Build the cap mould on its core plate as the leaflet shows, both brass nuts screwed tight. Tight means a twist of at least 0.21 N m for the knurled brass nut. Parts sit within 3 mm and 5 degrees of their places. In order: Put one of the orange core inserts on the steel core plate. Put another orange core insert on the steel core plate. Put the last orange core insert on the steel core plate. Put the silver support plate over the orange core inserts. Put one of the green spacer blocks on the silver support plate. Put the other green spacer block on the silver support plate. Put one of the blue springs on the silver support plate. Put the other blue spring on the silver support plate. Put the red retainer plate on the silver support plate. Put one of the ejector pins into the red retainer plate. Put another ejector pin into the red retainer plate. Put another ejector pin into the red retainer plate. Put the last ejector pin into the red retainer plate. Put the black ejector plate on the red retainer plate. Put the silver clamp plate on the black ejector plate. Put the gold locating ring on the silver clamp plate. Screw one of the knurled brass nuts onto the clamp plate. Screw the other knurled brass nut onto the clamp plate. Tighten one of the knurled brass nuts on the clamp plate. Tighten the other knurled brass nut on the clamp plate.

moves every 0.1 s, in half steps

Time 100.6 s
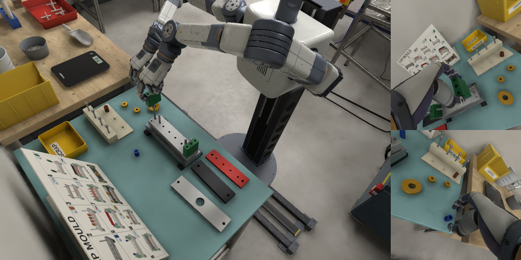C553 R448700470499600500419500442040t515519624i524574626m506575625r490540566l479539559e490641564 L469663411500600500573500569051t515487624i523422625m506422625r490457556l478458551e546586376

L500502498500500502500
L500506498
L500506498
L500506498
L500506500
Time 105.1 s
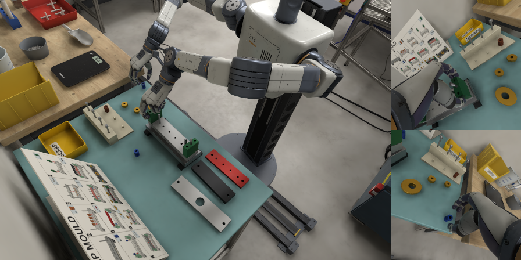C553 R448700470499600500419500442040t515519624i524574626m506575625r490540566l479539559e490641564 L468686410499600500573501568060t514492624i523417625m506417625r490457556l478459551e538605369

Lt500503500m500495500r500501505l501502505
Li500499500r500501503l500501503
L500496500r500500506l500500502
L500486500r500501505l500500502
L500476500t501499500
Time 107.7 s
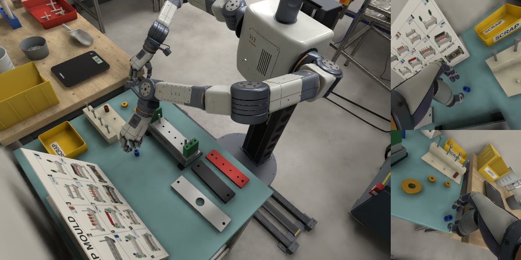C553 R448700470499600500419500442040t515519624i524574626m506575625r490540566l479539559e490642564 L454694377500600500564500577040t515480624i523426625m506426625r491460566l478461560e540619359

L500538498
L500528500
L500516502500498500500
hold
hold
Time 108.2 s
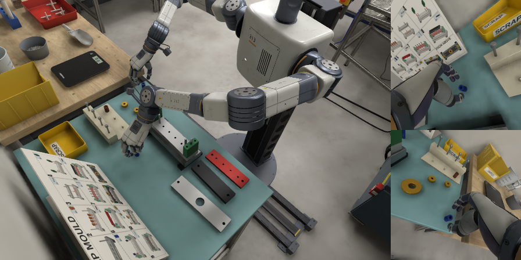C553 R448700470499600500419500442040t515519624i524574626m506575625r490540566l479539559e490642564 L454700377500600500563500578040t515480624i523426625m506426625r491460566l478461560e539623359

hold
hold
L500500500
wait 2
L500510500t500495500i500505500m500504500
L500520500
L500524500i500505500m500504500
L500522500498502500500t500496500i500505500m500504500
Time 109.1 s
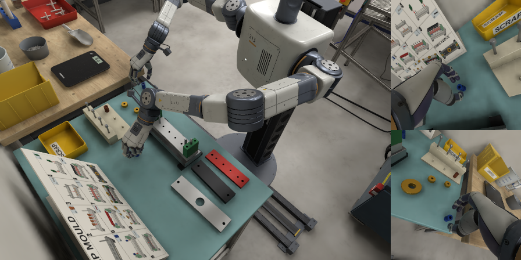C553 R448700470499600500419500442040t515519624i524574626m506575625r490540566l479539559e490642564 L454704377500600500563500578031t515476624i523430625m506429625r491460566l478461560e538625359

L500518500i500505500m500504500
L500512500t500497500i500505500m500504500
L500506500t500497500i500505500m500504500
Lt500496500i500505500m500504500
Li500505500m500504500
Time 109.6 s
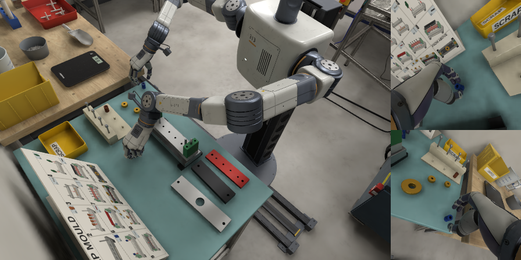C553 R448700470499600500419500442040t515519624i524574626m506575625r490540566l479539559e490642564 L453706377500600499564501577020t515472624i523438626m506435625r491460566l478461560e538627360

Lt500496500i500505500m500504500
Lt500496500i500505500m500504500
Li500506500m500505500
Lt500501500i500501500m500505500
Lt500499500i500502499m500500499
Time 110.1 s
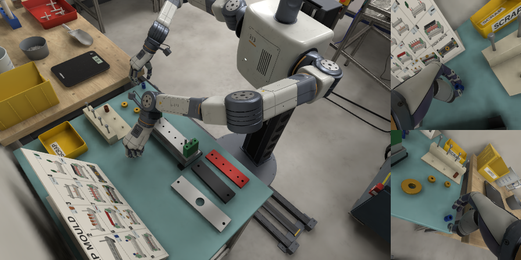C553 R448700470499600500419500442040t515519624i524574626m506575625r490540566l479539559e490642564 L454706377500600499564501577012t515469625i524444626m506441625r491460566l478461560e538627360

Lt500493498i499503498m500500499r500500499l500500499
Lt501489497i499504498m500501499r500500497l501500497
Li499504499m500503499
Lt501492498i499505499r500500497l501499497
Lm500504498r499500497l501500497
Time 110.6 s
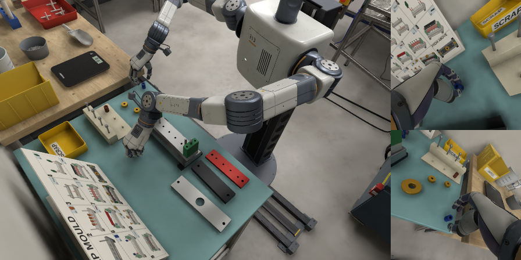C553 R448700470499600500419500442040t515519624i524574626m506575625r490540566l479539559e490642564 L454706377500600499564501577010t515467624i524443626m506440625r491460563l479461557e538627360

L500498500
L500488500r500500497l500500498
L500474500
L502458502t502492498r500499497l500500498e506470499
L505446503e508462498
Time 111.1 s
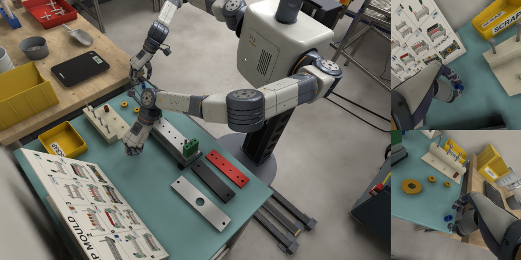C553 R448700470500600500419500442040t515519624i524574626m506575625r490540566l479539559e490642564 L454703377500600500564501577010t515467624i524444626m507441625r490460559l479460554e539624359

L508430511r500499498l500499498e512454498
L515418521e514452497
L526416537e515446501
L538420555r499499499l500499499e515444505
L549436571t501491498i499505498e512450510
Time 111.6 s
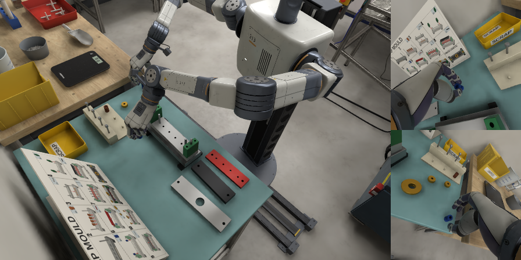C553 R448700470500600500419500442040t515519624i524574626m506575625r490540566l479539559e490641564 L459682384499600499564501577010t515467624i524444626m507441625r490459557l478459552e542611359

L555454579t501489497i499506498m499504499l500499499e507458515
L552472575r500499499e502468518
L544486566t502489497e498478519
L536494556502500498500m500504498e495486517
L529498543i498507497r500499500
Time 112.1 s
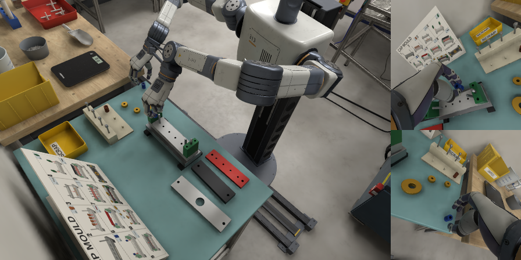C553 R448700470500600500419500442040t515519624i524574626m506575625r490540566l479539559e490642564 L471675402499600499564501577009t515466624i524444626m506441625r490458556l478458551e543603363

L520506527
L509514512
hold
L500506500
hold
